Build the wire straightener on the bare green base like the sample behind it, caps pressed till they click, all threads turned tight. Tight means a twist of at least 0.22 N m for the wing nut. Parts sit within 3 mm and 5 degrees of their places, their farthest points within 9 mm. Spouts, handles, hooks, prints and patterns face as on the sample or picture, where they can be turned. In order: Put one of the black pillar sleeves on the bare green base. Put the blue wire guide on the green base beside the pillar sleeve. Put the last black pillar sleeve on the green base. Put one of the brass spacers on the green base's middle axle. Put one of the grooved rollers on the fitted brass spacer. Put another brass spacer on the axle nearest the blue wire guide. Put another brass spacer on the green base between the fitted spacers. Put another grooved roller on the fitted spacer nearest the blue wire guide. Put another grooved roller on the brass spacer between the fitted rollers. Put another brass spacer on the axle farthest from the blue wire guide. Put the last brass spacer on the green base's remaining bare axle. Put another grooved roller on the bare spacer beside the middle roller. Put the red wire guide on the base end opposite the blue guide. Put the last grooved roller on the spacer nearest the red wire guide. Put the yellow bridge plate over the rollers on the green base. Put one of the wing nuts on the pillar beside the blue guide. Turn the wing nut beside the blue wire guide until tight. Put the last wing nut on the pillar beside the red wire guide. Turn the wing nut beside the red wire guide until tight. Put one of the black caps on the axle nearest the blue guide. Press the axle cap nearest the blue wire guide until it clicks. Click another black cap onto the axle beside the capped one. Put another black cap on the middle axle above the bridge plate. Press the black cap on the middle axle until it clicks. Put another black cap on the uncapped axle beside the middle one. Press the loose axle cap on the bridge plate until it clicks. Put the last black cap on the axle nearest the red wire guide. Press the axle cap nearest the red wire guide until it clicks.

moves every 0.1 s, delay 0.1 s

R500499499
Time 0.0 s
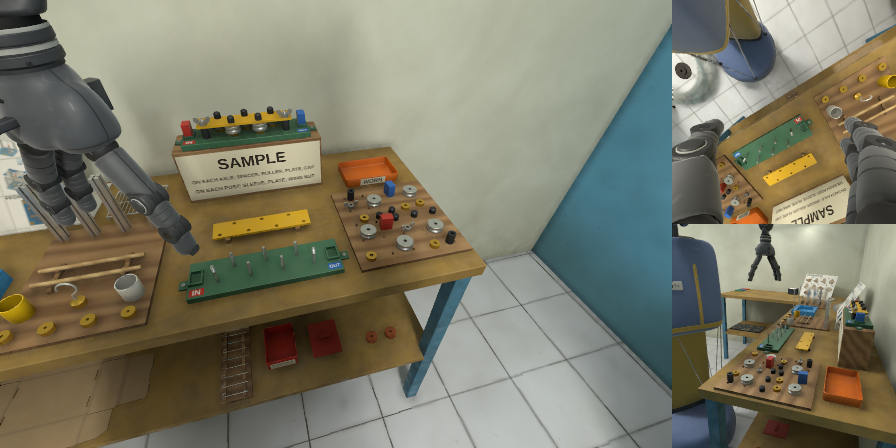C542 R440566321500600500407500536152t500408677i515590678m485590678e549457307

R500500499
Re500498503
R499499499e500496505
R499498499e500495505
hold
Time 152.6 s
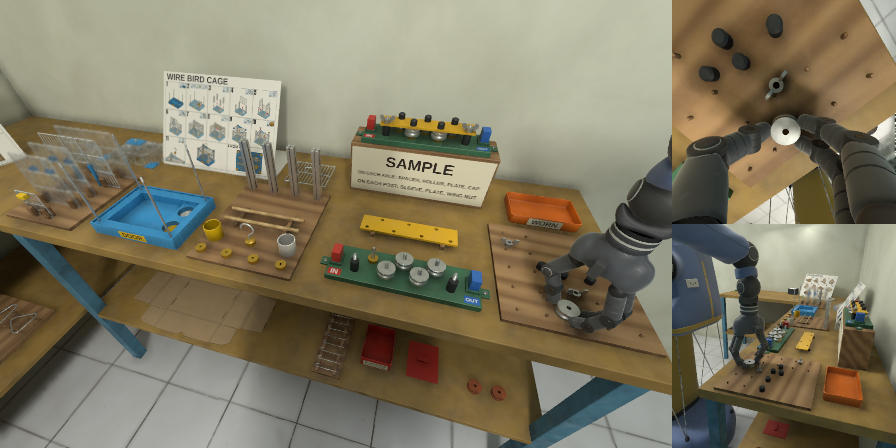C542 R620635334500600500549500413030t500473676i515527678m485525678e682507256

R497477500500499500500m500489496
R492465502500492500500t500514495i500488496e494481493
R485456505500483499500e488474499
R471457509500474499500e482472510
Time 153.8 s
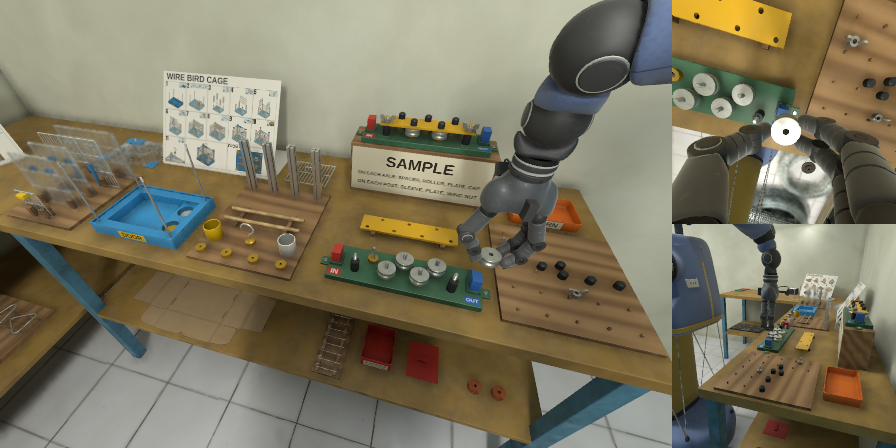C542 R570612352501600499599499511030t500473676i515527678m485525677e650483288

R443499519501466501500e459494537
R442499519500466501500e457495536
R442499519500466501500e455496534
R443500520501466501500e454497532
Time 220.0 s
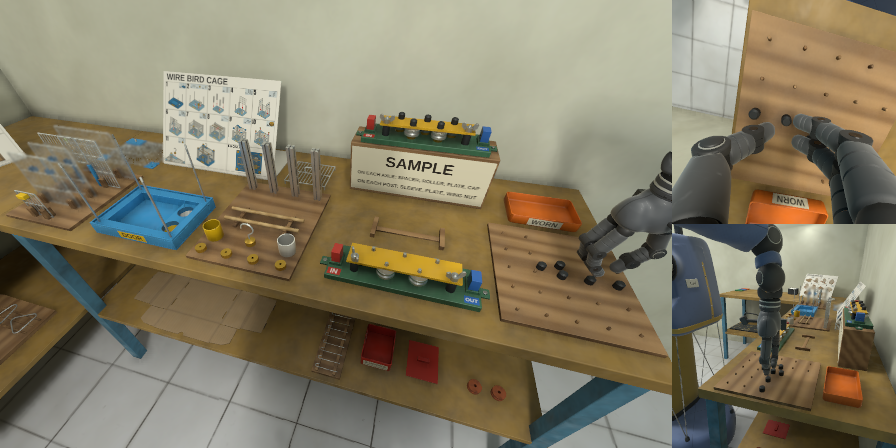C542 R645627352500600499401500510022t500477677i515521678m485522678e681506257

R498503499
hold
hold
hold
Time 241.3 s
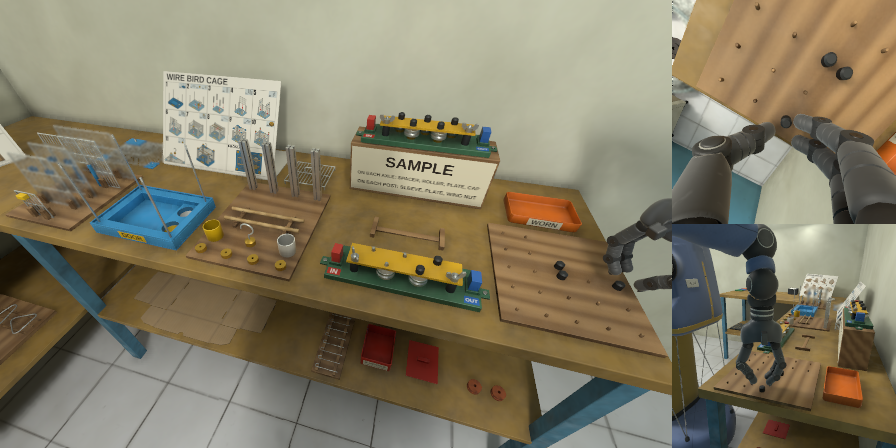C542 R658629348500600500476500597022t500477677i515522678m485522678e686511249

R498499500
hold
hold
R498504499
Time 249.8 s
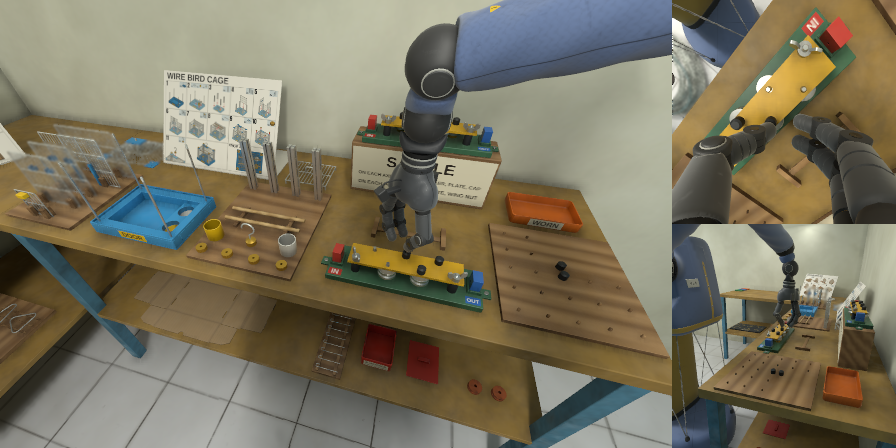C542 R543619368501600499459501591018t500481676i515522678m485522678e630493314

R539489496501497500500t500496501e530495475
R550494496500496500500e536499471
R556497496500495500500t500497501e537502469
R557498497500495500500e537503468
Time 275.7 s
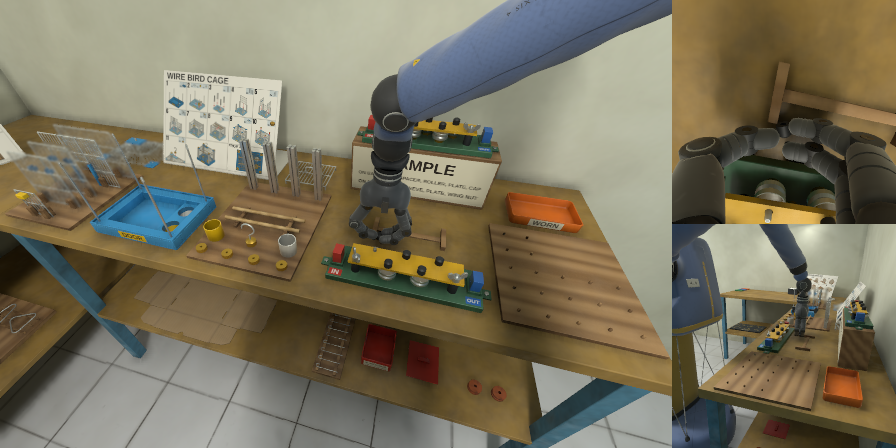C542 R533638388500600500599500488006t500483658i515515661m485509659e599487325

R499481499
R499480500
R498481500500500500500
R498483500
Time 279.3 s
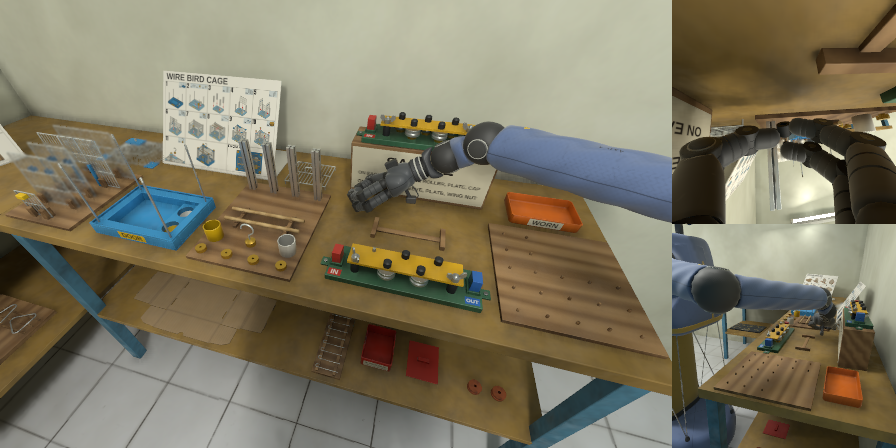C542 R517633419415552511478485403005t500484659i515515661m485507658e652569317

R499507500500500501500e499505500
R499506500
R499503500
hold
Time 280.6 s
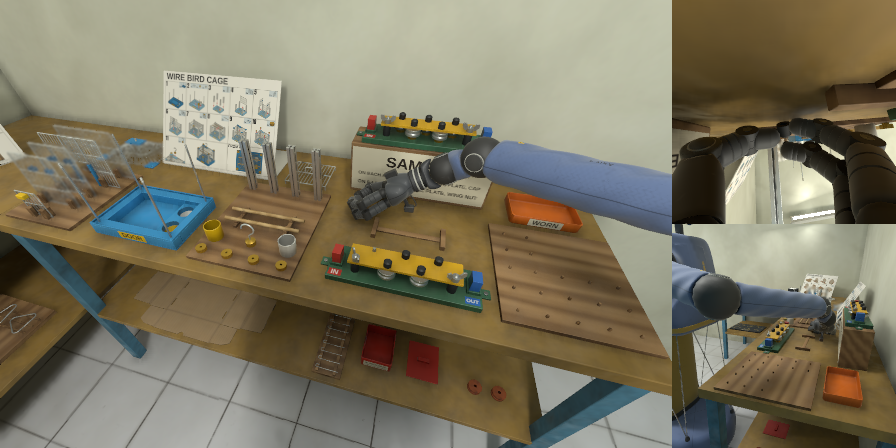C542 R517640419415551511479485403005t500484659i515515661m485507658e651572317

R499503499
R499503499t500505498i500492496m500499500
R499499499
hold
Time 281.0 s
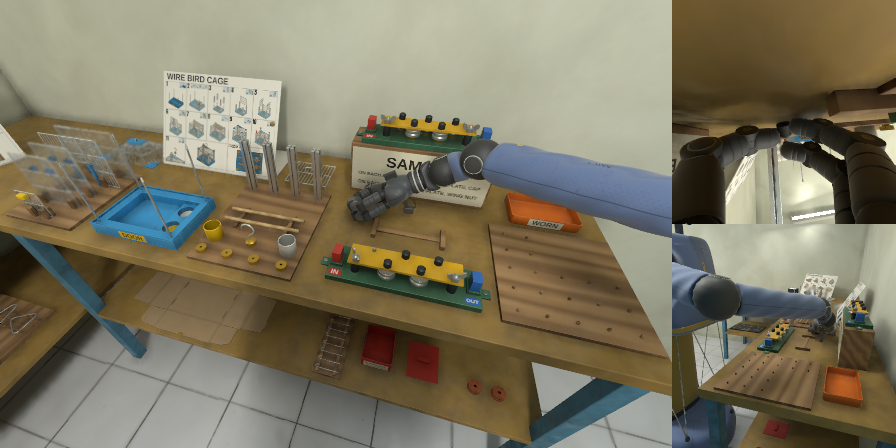C542 R517640419415551511479485403005t500483659i515515661m485506658e651573317

hold
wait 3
Rt500503498i500495498
Rt500501500i500499500
Rt500499500i500501500m500501500
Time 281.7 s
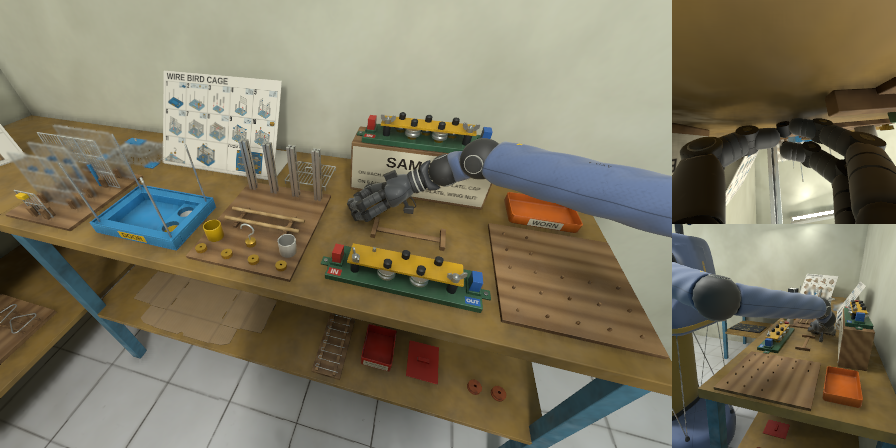C542 R517640419415551511479485403005t500483659i515515661m485506658e651572317

Rt500497500i500503500m500503500
Rt500496500i500505500m500505500
Rt500494500i500507500m500510501
R499498500t500494499i500509499m500514501
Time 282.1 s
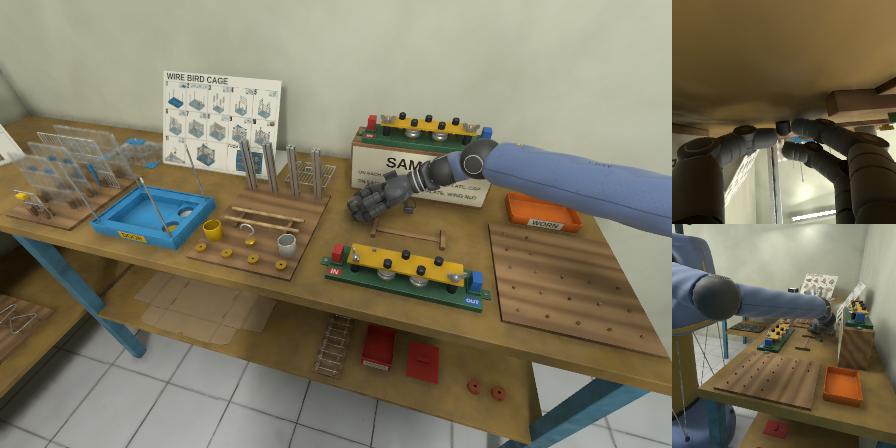C542 R517640419415551511479485403013t500479659i515519661m485511659e651573317

Ri500505499
Ri500502500m500507501
Ri500499500m500503501
hold
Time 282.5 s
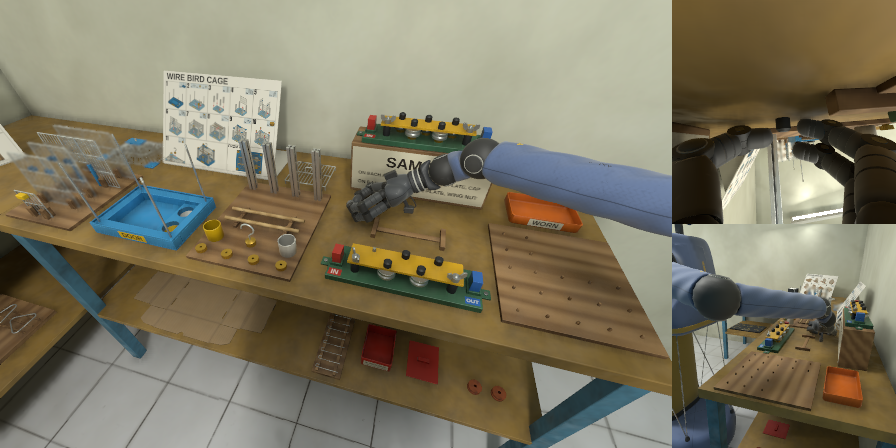C542 R517640419415551511479485403025t500475658i515523660m485522660e651572317

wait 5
R499489498500500499500
R499480496500500497500
R498478495500499488500
R497484495499498478500
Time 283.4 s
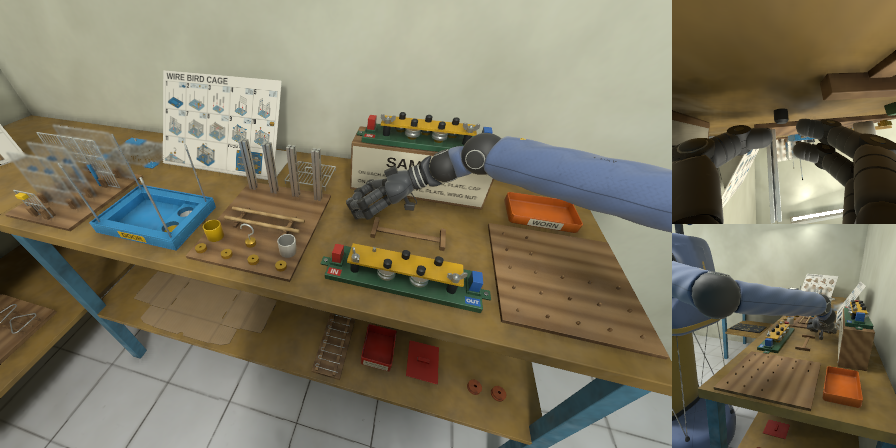C542 R517634418419557511478487403025t500475658i515523660m485522660e651565318

R495486495498497472500
R496488494498497470500
R497488494498497470500e445427526
R497489492498497470500e438431524
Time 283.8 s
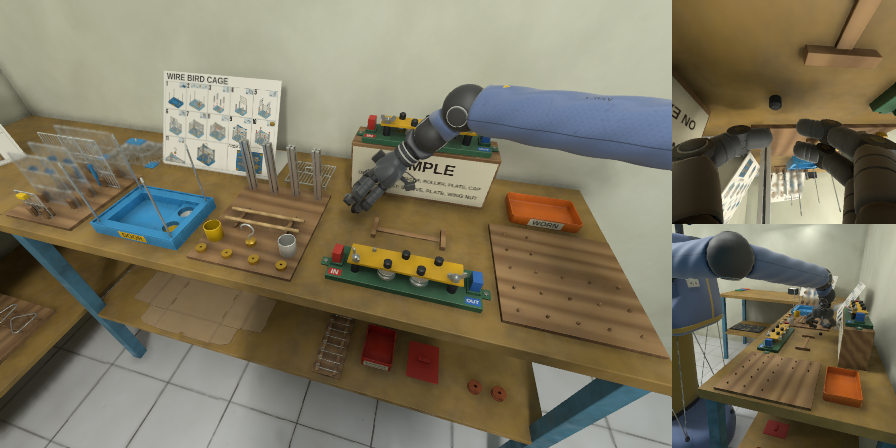C542 R516630416442581507477492403025t500475658i515523660m485523660e635536328

R497491492497497470500e430436522
R497492491497497470500
R497493491497497470500
R497494490498497472500
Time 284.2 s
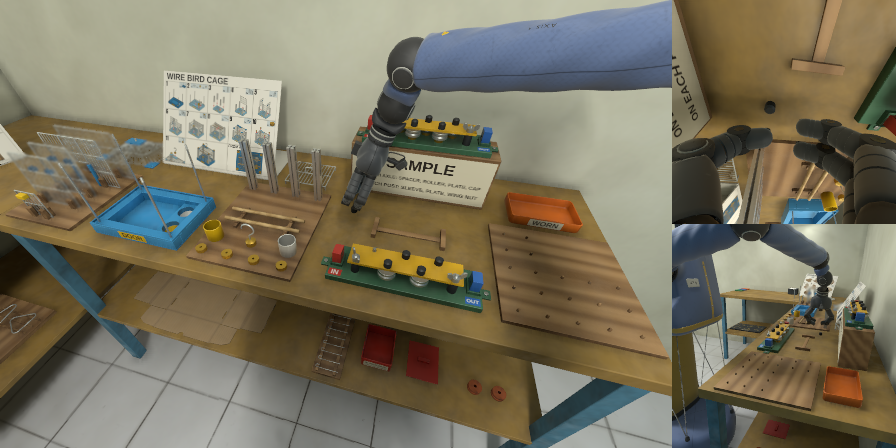C542 R517627412479598502480498402025t500475658i515523660m485523660e606512335

R498496493499498482500
R499498497499500492500
hold
R500499499
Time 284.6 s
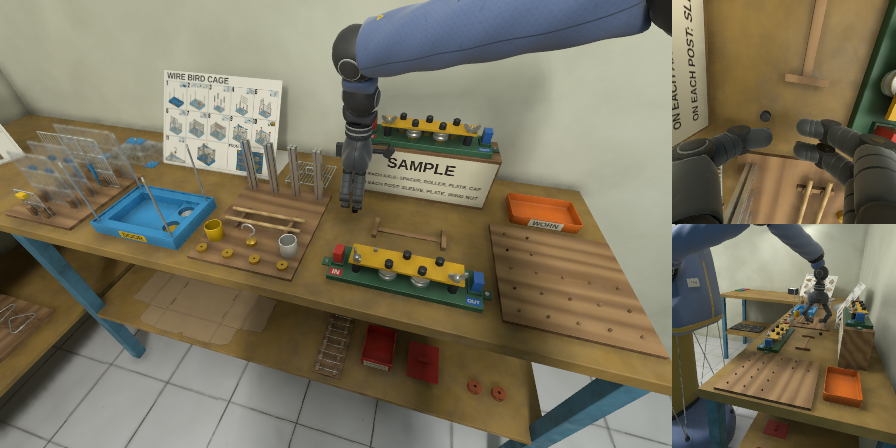C542 R517626410500600500481500402025t500475658i515523660m485523660e593506337

Rm500501500
Rt500493508i500508507m500508507
Rt500472519i500528518m500529518
Rt500451520i500552519m500552519
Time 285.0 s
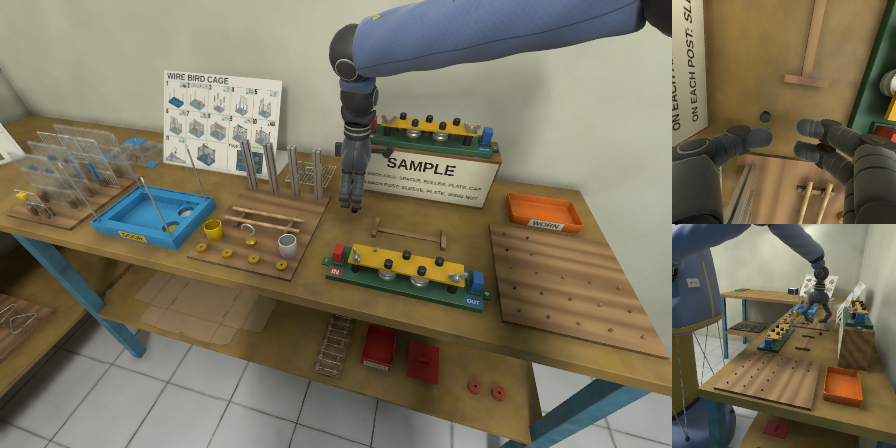C542 R517626410500600500481500402034t500471663i515528665m485527665e593506337

Rt500449510i500556509m500557509
Rt500465501
Rt500479496i500519497m500519497
hold
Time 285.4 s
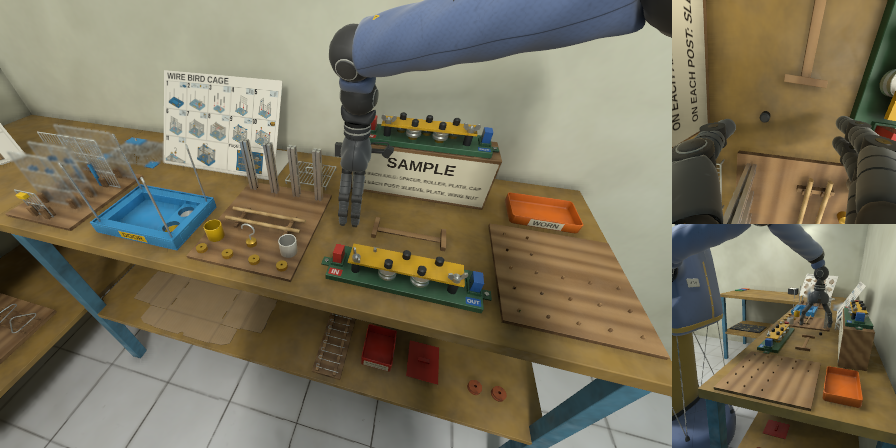C542 R517626410500600500481500402152t500413678i515588679m485589678e592506337

hold
R499492500t500504500i500496500m500495500
R499485500t500512500i500488500m500488500
R499481500t500512500i500489500m500488500
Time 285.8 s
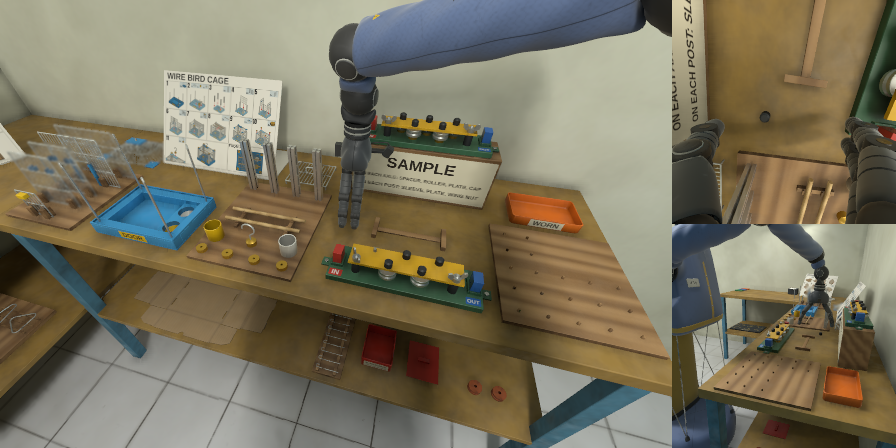C542 R517623410500600500481500402148t500415677i515585679m485585679e592504336

R499481499t500510499i500489499m500489499
R499482500t500506500i500489500m500489500
R499483501500499500500t500506500i500489500m500489500
R500483502t500505500i500488500m500488500
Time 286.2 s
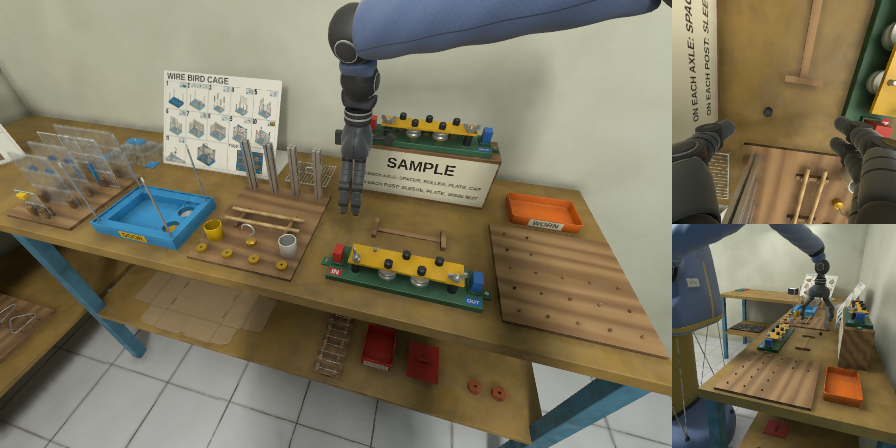C542 R517615411500600500482500402122t500426677i515570678m485570678e592500335

R500482503500498499500t500506500i500489500m500488500
R501483505t500507500i500489500m500488500
R501486508500498500500t500508500i500488500m500488500e491493499
R502493511500498500500t500509500i500488500m500488500
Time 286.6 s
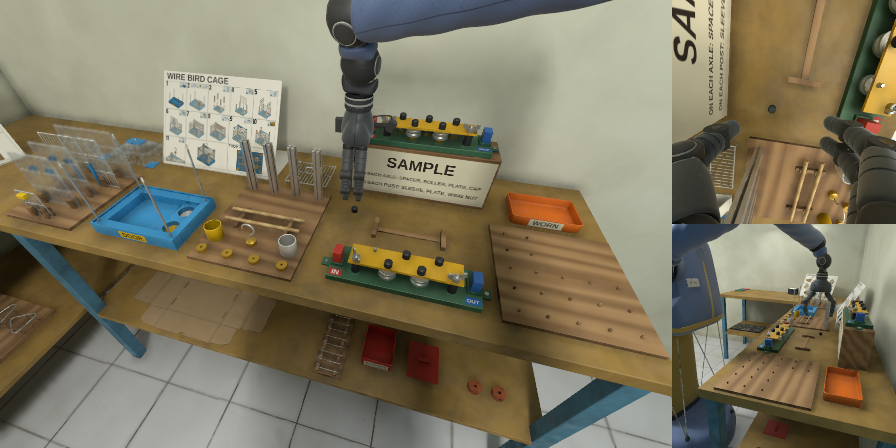C542 R518609413500600500483500401103t500433677i515558678m485557678e590496333

R503500513500498500500t500509500i500488500m500488500
R502508511500498500500t500509500i500488500m500488500
R501513507500498500500t500509500i500488500m500488500
R500516503500498500500t500509500i500488500m500488500
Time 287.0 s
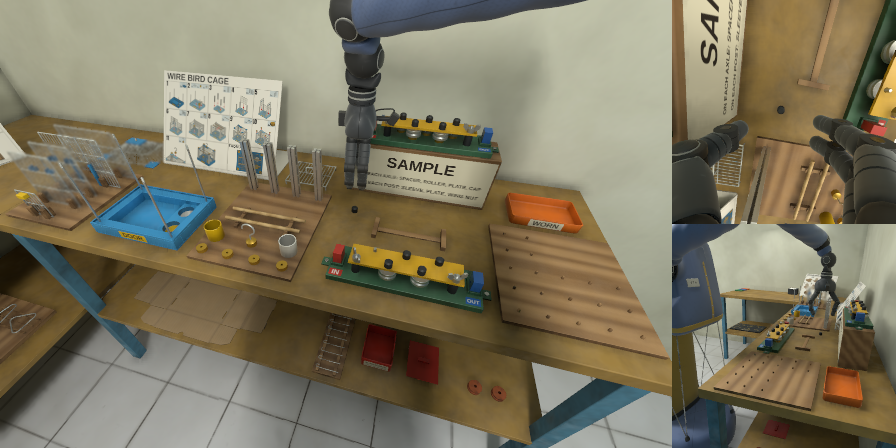C542 R520611418500600500487500401077t500444677i515544678m485543678e588498335

R500516502501498500500t500511500i500488500m500488500
R500516501501498500500t500512500i500488500m500488500
R500515501t500512500i500487500m500488500
R499516500t500512500i500494500m500495500
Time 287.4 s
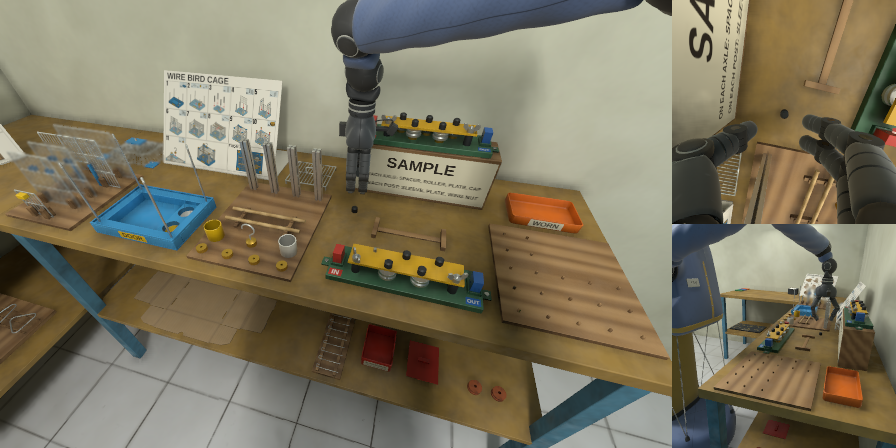C542 R520618419500600500490500401050t500457677i515530678m485528678e588503337

R499516500t500513500i500494500m500495500
R499516500t500513500
R499516500t500503499i500496499m500496499
R499516499t500512496i500489497m500489497
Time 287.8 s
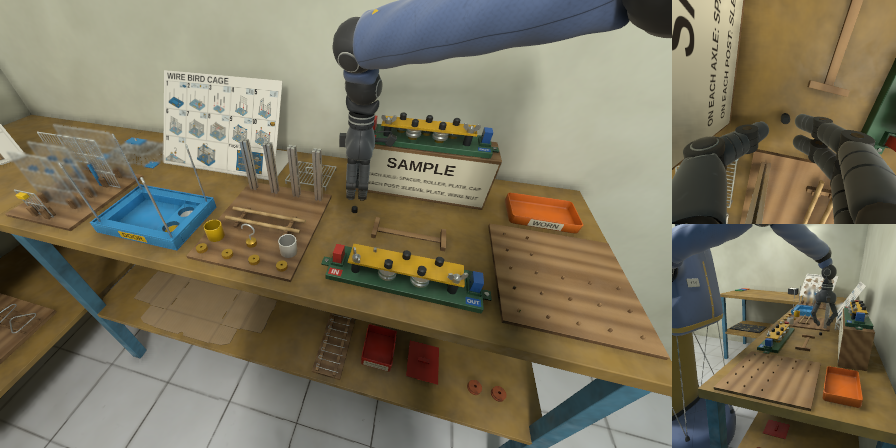C542 R520625419500600500490500401028t500472677i515522678m485522678e588507339

R499514499t500504499i500498499m500498499
R499508499t500513497i500493498m500493498
R499503499t500499502i500505502m500505502
hold
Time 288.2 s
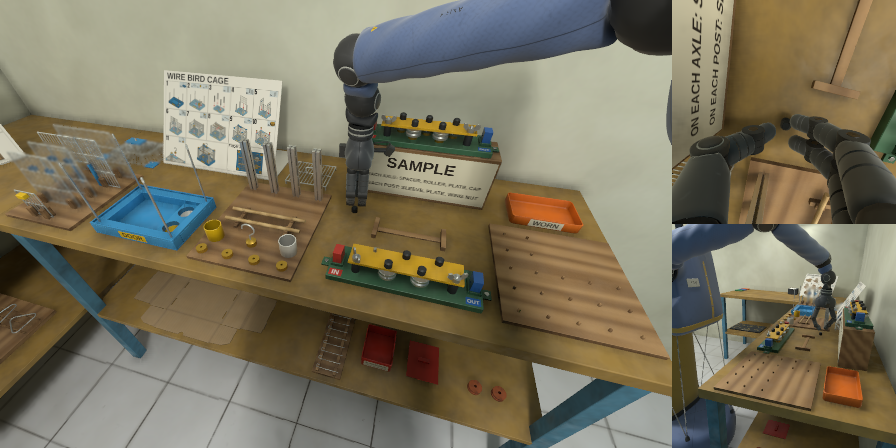C542 R520631419500600500490500401012t500481674i515516676m485516676e589510340

hold
Ri500503500
hold
R499500499m500501500
R498501499
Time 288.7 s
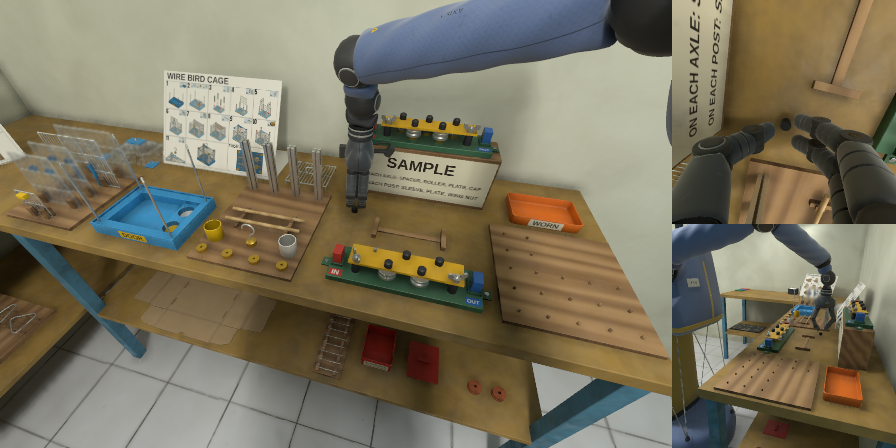C542 R520631419500600500490500401022t500477677i515522678m485521678e589510340

R497503500
R496504500
R497504499
R498504499
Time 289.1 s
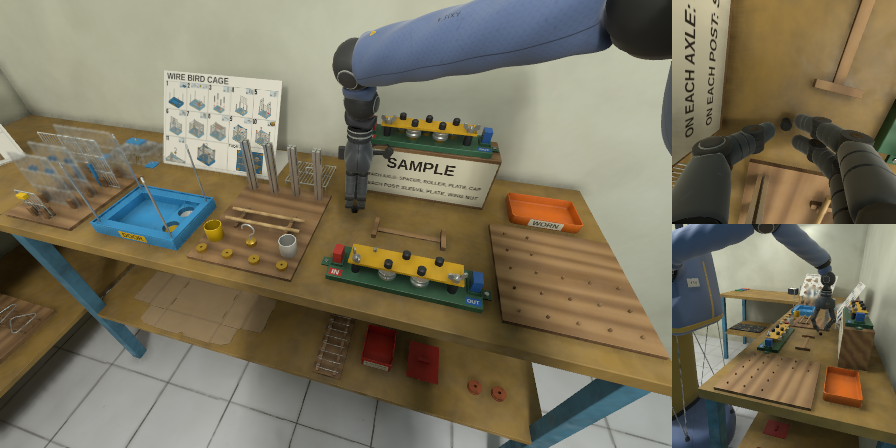C542 R519633419500600500490500401022t500477677i515522678m485522678e588511340

R499505499
R499505499
R499504499
R499504500
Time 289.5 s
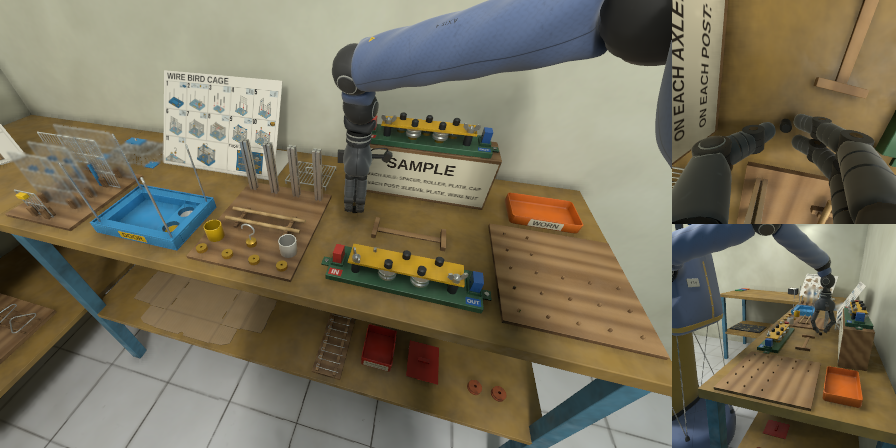C542 R519635419500600500490500401022t500477677i515522678m485522678e588513341

R499504500
R499504499e495503502
R499505499
R499504499
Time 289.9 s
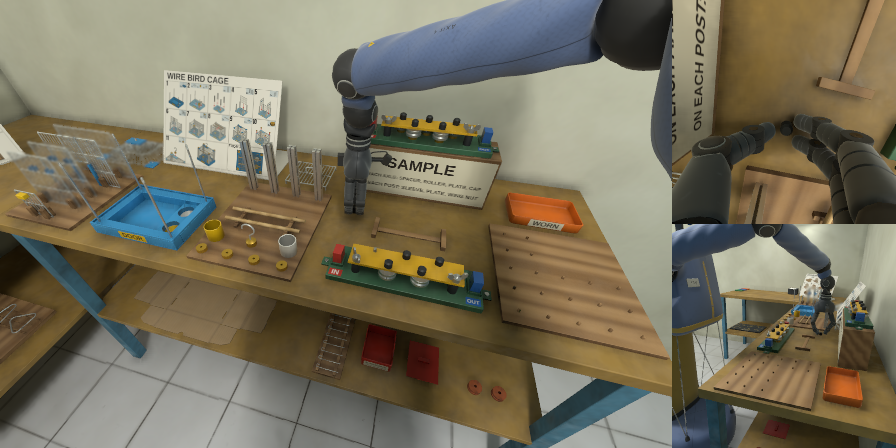C542 R519637419500600500490500401022t500477677i515522678m485522678e587513341

R499505499
R499499499
hold
hold
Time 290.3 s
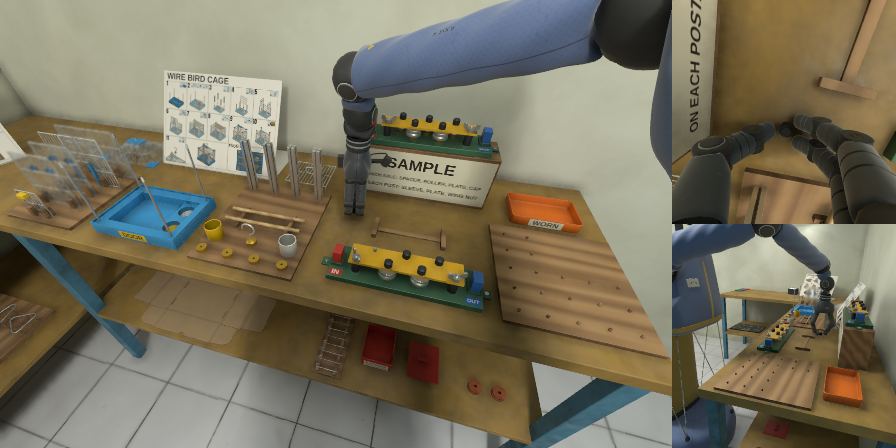C542 R519638419500600500490500401023t500477677i515522678m485522678e588514341

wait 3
R499498499
hold
R499498500
R499498500
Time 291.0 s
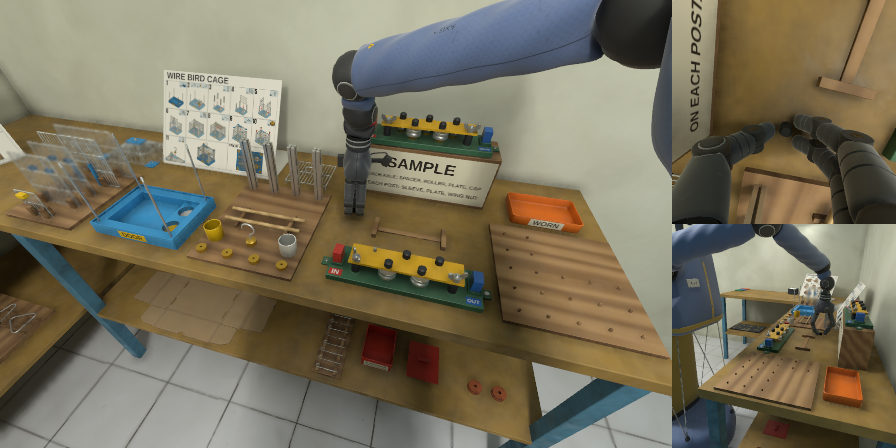C542 R519637419500600500490500401023t500477677i515522678m485522678e588513341

hold
hold
Rt500504500i500496500m500495500
Rt500505500
Rt500505500i500496500m500494500
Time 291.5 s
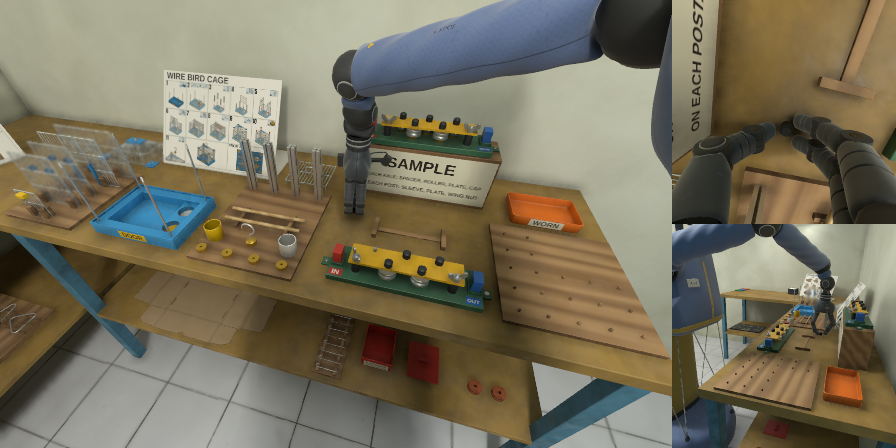C542 R519637419500600500490500401017t500480677i515519678m485519678e588513341

Rt500505500i500496500m500494500
Rt500505500i500496500m500494500
Rt500505500i500496500m500494500
Rt500501500i500495500m500494500
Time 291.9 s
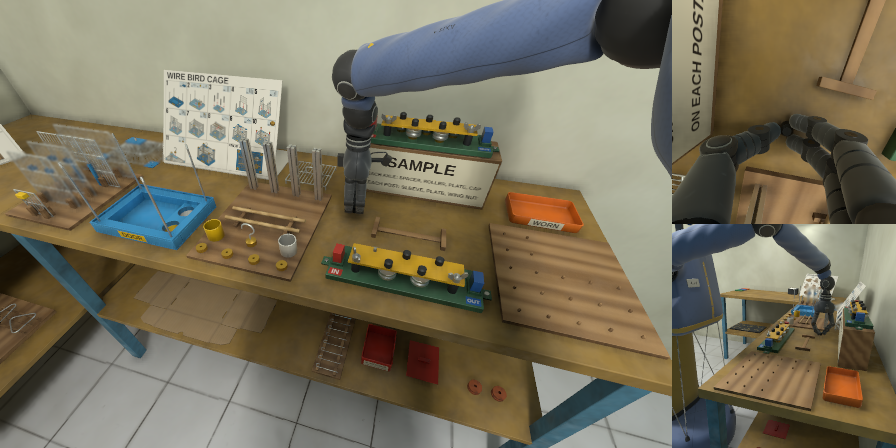C542 R519637419500600500490500401007t500485677i515516678m485513679e588513341

Rt500502499i500499500m500498499
Rt500505498i500497499m500497498
Rt500507497i500497498m500497498
R499497499t500508497i500496498m500495498
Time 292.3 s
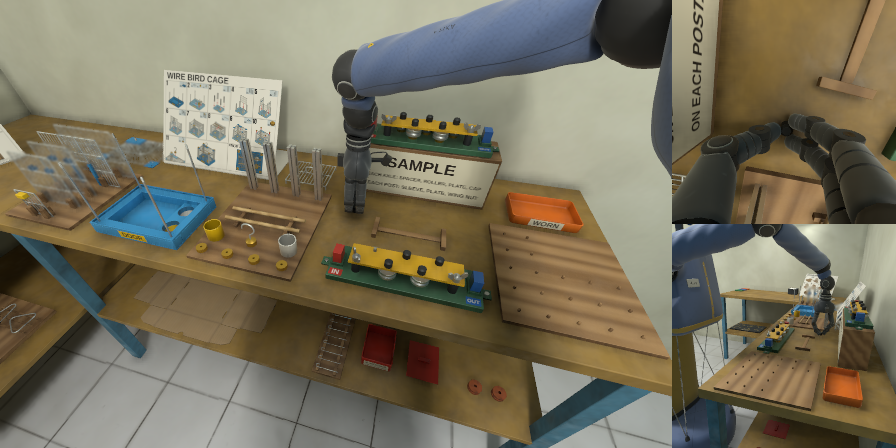C542 R519637419500600500490500401005t500485677i515515678m485512678e588513341

R499488499
R499476498500499499500t500506498i500495498
R500462492500495499500
R501453484500490500500
